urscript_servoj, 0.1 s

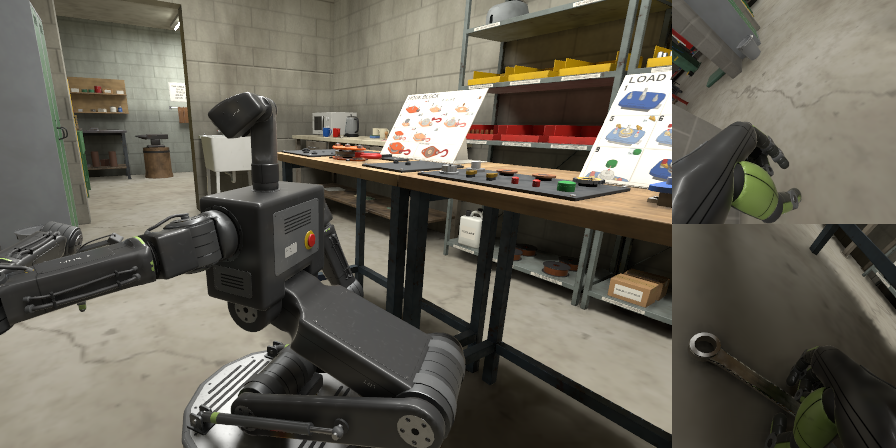R joints -25 8 23 38 -95 -16 154, -1 -465 6, 0 0 -100, 21 -98 0, 21, tips 16 21 106, 17 71 107, 6 43 73, -10 40 66, -21 39 59. L joints 78 75 -79 128 70 -58 31, 417 240 563, 0 -1 -100, -89 45 0, 15, tips 15 -26 125, 15 -67 125, 7 -44 74, -10 -41 66, -21 -39 60. Torso joints 9. Base. Camera -512 712 996, 42 -87 -26, -90 -44 1
servoj([-0.4379, 0.1335, 0.4009, 0.6637, -1.6506, -0.2860, 2.6891]) # right
rq_move(199) # right
set_thumb([0.016, 0.021, 0.106]) # right
set_index([0.017, 0.071, 0.107]) # right
set_middle([0.006, 0.043, 0.073]) # right
set_ring([-0.010, 0.040, 0.066]) # right
set_little([-0.021, 0.039, 0.059]) # right
servoj([1.3668, 1.3159, -1.3798, 2.2380, 1.2179, -1.0183, 0.5369]) # left
rq_move(216) # left
set_thumb([0.015, -0.026, 0.125]) # left
set_index([0.015, -0.067, 0.125]) # left
set_middle([0.007, -0.044, 0.074]) # left
set_ring([-0.010, -0.041, 0.066]) # left
set_little([-0.021, -0.039, 0.060]) # left
set_torso([0.009])
set_base([0.000, 0.000, 0.0000])

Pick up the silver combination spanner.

servoj([-0.4067, 0.1637, 0.3315, 0.5827, -1.7084, -0.3134, 2.8145]) # right
rq_move(197) # right
set_thumb([0.016, 0.021, 0.107]) # right
set_index([0.017, 0.073, 0.108]) # right
set_middle([0.005, 0.044, 0.074]) # right
set_ring([-0.010, 0.040, 0.067]) # right
set_little([-0.021, 0.039, 0.060]) # right
set_thumb([0.016, -0.026, 0.125]) # left
set_index([0.015, -0.068, 0.125]) # left
set_base([0.000, 0.000, 0.0002])
